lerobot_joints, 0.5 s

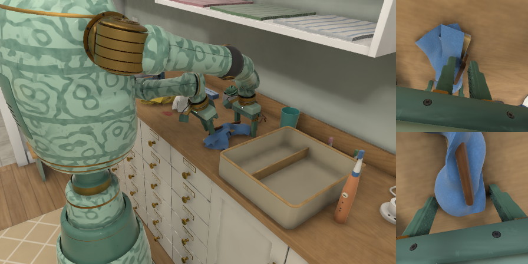R joints 82 3 -120 40 -96 67 -160, 593 -102 13, 9 0 -100, 0 100 0, 80. L joints 36 -10 -62 86 44 -123 104, 422 -86 56, 40 3 -92, 0 100 3, 20. Torso joints 389. Base. Camera -200 -851 600, 52 70 -49, 81 -58 3
{"right_j1.pos": 82.3, "right_j2.pos": 2.6, "right_j3.pos": -120.1, "right_j4.pos": 40.0, "right_j5.pos": -96.0, "right_j6.pos": 66.8, "right_j7.pos": -159.6, "right_grip.pos": 73, "left_j1.pos": 35.8, "left_j2.pos": -9.6, "left_j3.pos": -61.7, "left_j4.pos": 86.0, "left_j5.pos": 43.9, "left_j6.pos": -123.1, "left_j7.pos": 104.0, "left_grip.pos": 19, "t1.pos": 389.3, "forward.pos": 0.0, "left.pos": 0.0, "turn_left.pos": 0.0}

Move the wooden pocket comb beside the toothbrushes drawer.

{"right_j1.pos": 82.3, "right_j2.pos": 2.6, "right_j3.pos": -120.2, "right_j4.pos": 40.0, "right_j5.pos": -96.0, "right_j6.pos": 66.8, "right_j7.pos": -159.6, "right_grip.pos": 73, "left_j1.pos": 35.8, "left_j2.pos": -9.0, "left_j3.pos": -62.4, "left_j4.pos": 85.0, "left_j5.pos": 43.1, "left_j6.pos": -120.8, "left_j7.pos": 103.4, "left_grip.pos": 19, "t1.pos": 389.3, "forward.pos": 0.0, "left.pos": 0.1, "turn_left.pos": 0.0}
